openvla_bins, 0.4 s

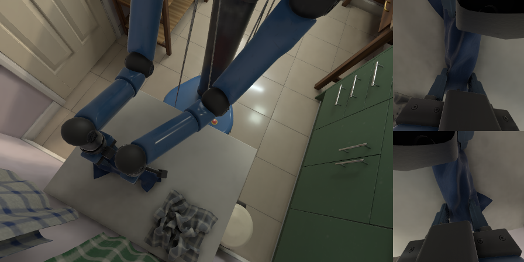R -320 95 666, -7 42 91, -43 81 -41, 45. L -213 147 659, -21 34 92, 43 -81 40, 47. Base. Camera 1521, 8 -30 -95

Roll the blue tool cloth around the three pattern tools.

129 126 121 124 126 128 113 129 126 121 122 125 128 124 128 128 128
